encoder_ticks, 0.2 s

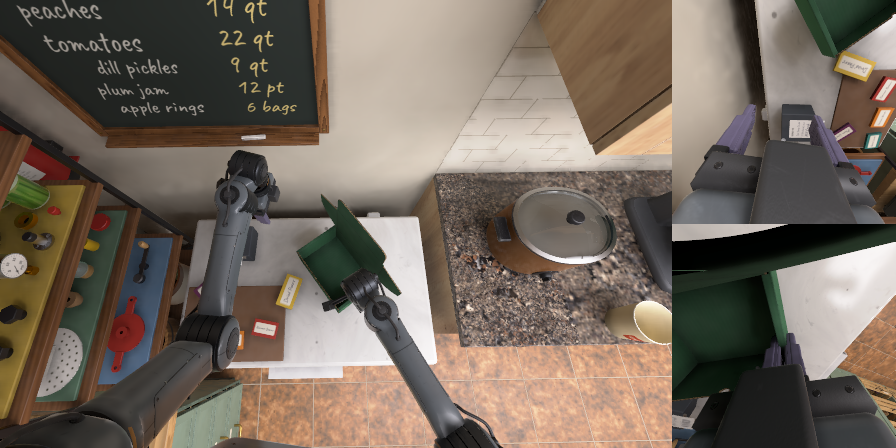R joints -4 3 -35 87 -5 -83 87, 328 -38 972, 0 0 -100, -73 -69 0, 9. L joints 18 -1 2 82 -10 -100 -86, 536 244 1108, 0 0 -100, -100 7 0, 78. Torso joints 757. Base. Camera 216 7 1864, 36 4 -93, 12 -99 0
2005,2085,1648,3043,1994,1107,3034,9,2255,2039,2076,2975,1929,915,1075,78,757,0,0,2048

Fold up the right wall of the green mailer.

2044,2073,1710,3003,1914,1113,2930,0,2255,2039,2076,2975,1929,915,1075,78,757,0,0,2048
